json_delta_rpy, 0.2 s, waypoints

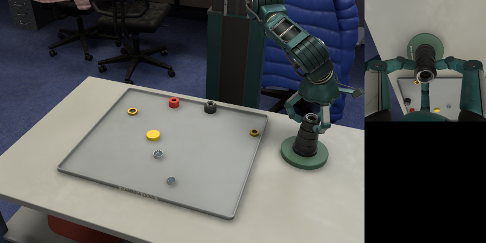R 465 338 110, 0 0 -100, 85 -52 0, 43, tips 0 -29 137, 25 15 137, -27 16 137. Base. Camera 1368 308 755, -75 -28 -60, -34 94 -1

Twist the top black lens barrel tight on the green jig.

{"arm": {"position": {"x": -0.5, "y": -0.7, "z": -0.1}, "rotation": {"roll": 0.0, "pitch": 0.0, "yaw": -25.5}, "grip": 0.27, "thumb": {"thumb_x": 0.0, "thumb_y": -3.0, "thumb_z": 1.0}, "index": {"index_x": -3.0, "index_y": -2.0, "index_z": -2.0}, "middle": {"middle_x": 4.0, "middle_y": -2.0, "middle_z": -2.0}}}
